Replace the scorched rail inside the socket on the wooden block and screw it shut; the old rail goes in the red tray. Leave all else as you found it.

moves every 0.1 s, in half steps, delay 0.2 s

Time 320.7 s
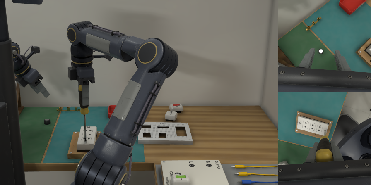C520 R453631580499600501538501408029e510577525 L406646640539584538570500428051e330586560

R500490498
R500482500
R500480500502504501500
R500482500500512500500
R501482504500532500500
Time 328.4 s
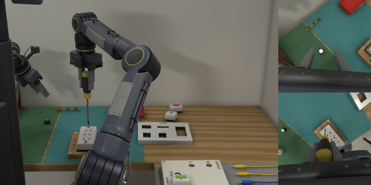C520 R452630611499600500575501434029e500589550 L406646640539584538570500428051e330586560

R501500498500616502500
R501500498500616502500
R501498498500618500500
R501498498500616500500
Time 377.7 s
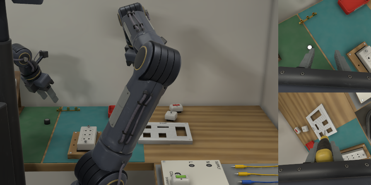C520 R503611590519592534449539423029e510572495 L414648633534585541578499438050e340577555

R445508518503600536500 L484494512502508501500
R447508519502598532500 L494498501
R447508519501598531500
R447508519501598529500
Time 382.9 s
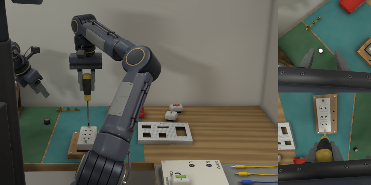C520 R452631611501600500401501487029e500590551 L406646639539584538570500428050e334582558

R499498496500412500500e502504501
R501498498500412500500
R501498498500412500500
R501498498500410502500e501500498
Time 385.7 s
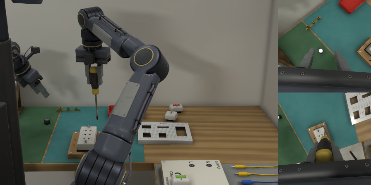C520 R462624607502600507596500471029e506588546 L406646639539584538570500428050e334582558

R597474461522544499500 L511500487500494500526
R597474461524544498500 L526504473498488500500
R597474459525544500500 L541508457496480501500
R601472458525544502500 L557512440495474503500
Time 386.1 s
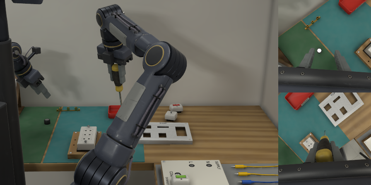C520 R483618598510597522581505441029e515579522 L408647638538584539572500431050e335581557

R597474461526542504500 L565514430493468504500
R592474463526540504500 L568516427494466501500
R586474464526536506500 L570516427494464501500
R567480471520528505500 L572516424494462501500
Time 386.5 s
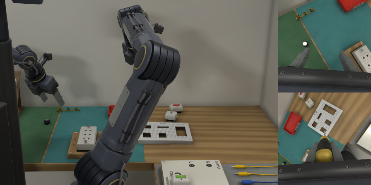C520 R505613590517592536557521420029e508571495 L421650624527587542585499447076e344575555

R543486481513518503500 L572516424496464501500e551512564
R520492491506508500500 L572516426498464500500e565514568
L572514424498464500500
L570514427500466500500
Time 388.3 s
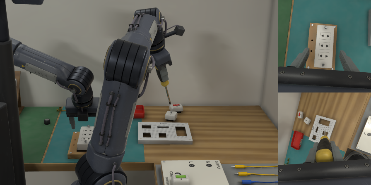C520 R518609584522587544541533415029e491567481 L453658590499588547600500502076e381579576

L499508504500498500500
L499518513
L499532521
L498542523
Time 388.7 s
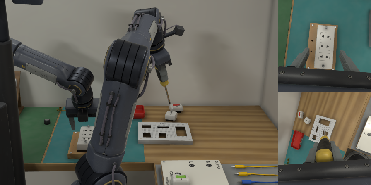C520 R517609584522587544541533415029e491567481 L453659591499588547600500503076e381579577

L499544519
L499542513
L499530504
L498516500e507510513
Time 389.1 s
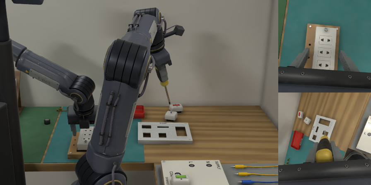C520 R517609584522587544541533415029e491567481 L453668596499588547600500503076e384582581

L498506499e502508508
hold
hold
L500498498500498500460
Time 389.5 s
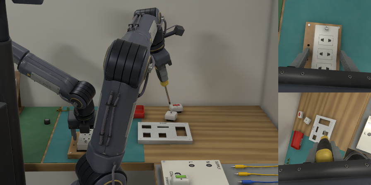C520 R517609584522587544541533415029e491567481 L453672596499588547600500503076e385584583

L500498498500498500460
L500498498500500500460
L498498500502500500460
L498498500502500500490
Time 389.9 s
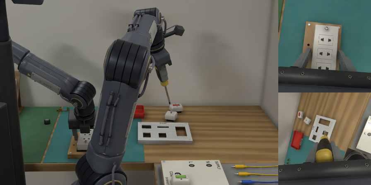C520 R517609584522587544541533415029e491567481 L453671596498588547600500503061e386584583

L500500498500500500490
L500498498500500500490
L500492498
L500486498
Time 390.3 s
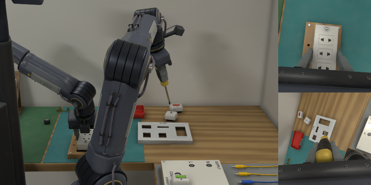C520 R517609584522587544541533415029e491567481 L453671596498588547600500503057e386584583

L498482499
L498480499
L500482498
hold
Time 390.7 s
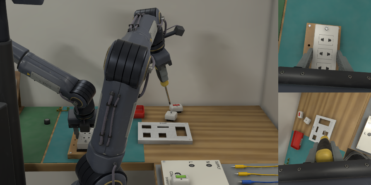C520 R518610584522587544541533415029e491567481 L453670596498588548600500503058e385583582

hold
hold
hold
L498494499
L498488499
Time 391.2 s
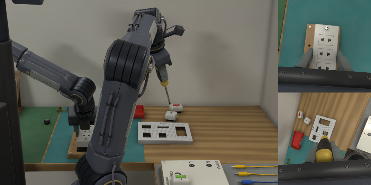C520 R517609584522587544541533415029e491567481 L453668596498588547600500503057e384583582

L502482500
L510478500
L527480500
L543486499
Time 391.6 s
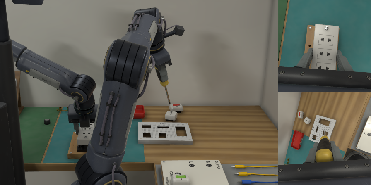C520 R517609584522587544541533415029e491567481 L453665596498588547600500503057e384582581

L562494501
L573500502
L573512502
L564526500
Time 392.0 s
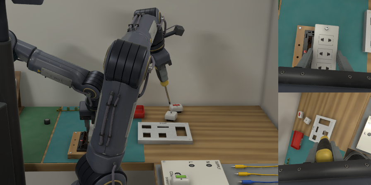C520 R517609584522587544541533415029e491567481 L465663596498588547600500504057e391584582

L548540500e551534516
L533546500500502498500
L519544501
L510536500
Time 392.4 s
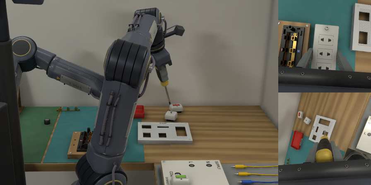C520 R518609584522587545541533415029e491567481 L477670597498588547600500503057e405591584

L501524498
L498514499500500500519
L498508499
L498506499502500500500
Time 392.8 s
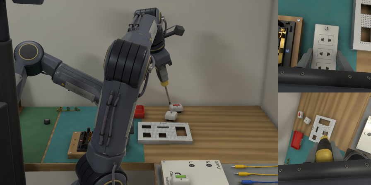C520 R518609584522587544541533415029e491567481 L480677597499589547600500503057e410595586

hold
hold
hold
hold
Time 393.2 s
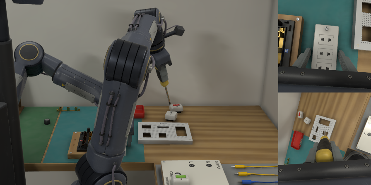C520 R518610584522587544541533415029e491567481 L480678597499589546600500503076e410595586

hold
hold
L498484499
L496468499
L487450499
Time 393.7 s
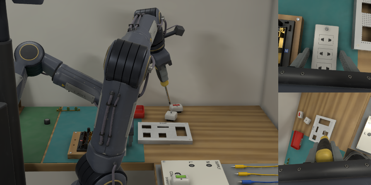C520 R518609584522587544541533415029e491567481 L480678597499588547600500503076e410595586

L475438500500502500460
L459440500498510500460
L449450501494522501460
L446464499490540502500
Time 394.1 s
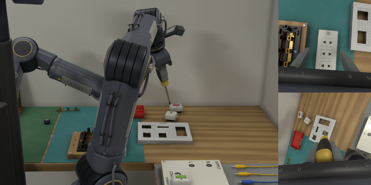C520 R518609584522587544541533415029e491567481 L477668597499588547600500502076e405591584

L450480496489556505460e403490510
L451490496488568503466e398500511
L456496497490574500500e395506508
L457496494495576497500e396512503
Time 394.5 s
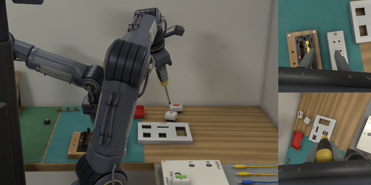C520 R517609584522587545541533415029e491567481 L466660597510591540596501474044e386585585

L457496492499578494500
L457496494502578493500
L458496496504576491500
L460494496507570488500e408558511
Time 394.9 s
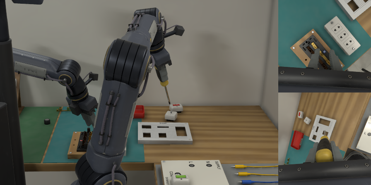C520 R517609584522587545541533415029e491567481 L457659596530592524567498426024e363588586

L462496495509564485500
L470496495507552488500
L479496497506536492500
L491498498503518497500
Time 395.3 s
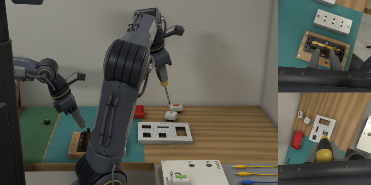C520 R517609584522587545541533415029e491567481 L448658595547588508519498402024e343599588

hold
L500500498500500500500
hold
hold
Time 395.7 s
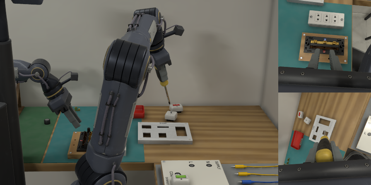C520 R517609584522587544541533415029e491567481 L446658595552586501502500400024e337605589

L506506499
L514516499
L520528499
L522538499
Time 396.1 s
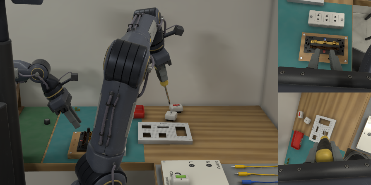C520 R517609584522587544541533415029e491567481 L446659595552586502502500400024e338605589

L518540498
L514536497
L506528499
L500516500
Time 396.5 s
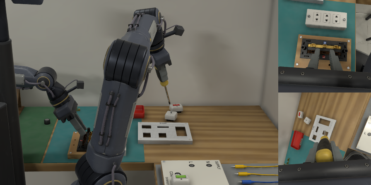C520 R517609584522587544541533415029e491567481 L451666595552586501502500400024e343607593

L500506498
hold
hold
L500498500500500500476
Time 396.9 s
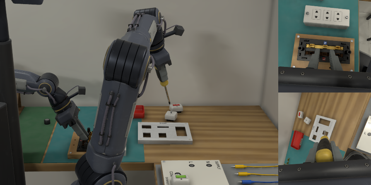C520 R517609584522587544541533415029e491567481 L451671595552586502503500400024e344608595

hold
hold
hold
hold
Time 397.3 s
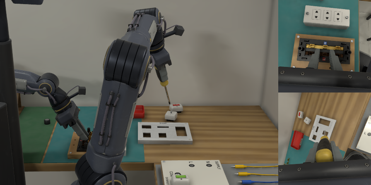C520 R517609584522587544541533415029e491567481 L452671595552586501502500400024e344608595

hold
hold
L500492498
L500484498
L500470498
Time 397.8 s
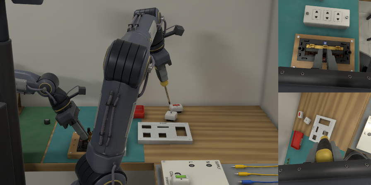C520 R517609584522587544541533415029e491567481 L452671595552586501502500400010e344608595

L500460498
L498456499
L500458498
L500466498
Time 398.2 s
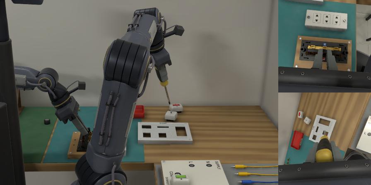C520 R517609584522587544541533415029e491567481 L452665595552586502502500400010e344606593

L500480498
L500490498
L500496498
hold
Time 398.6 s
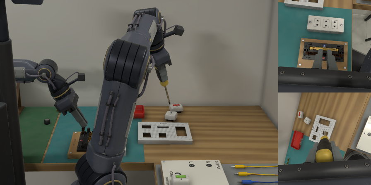C520 R517609584522587544541533415029e491567481 L451658595552586501502500400010e343604592

hold
L505498511498494500500
L513498528499488502500
L525500551499478504500
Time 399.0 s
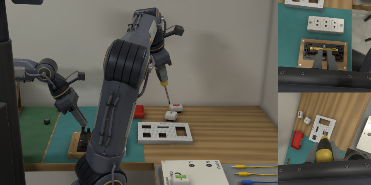C520 R517609584522587544541533415029e491567481 L452658595552586502503500400010e343604592

L534500570499470504500
L540498587499464504500e562496524
L544498594501460504500e568500526
L546498600501456504500
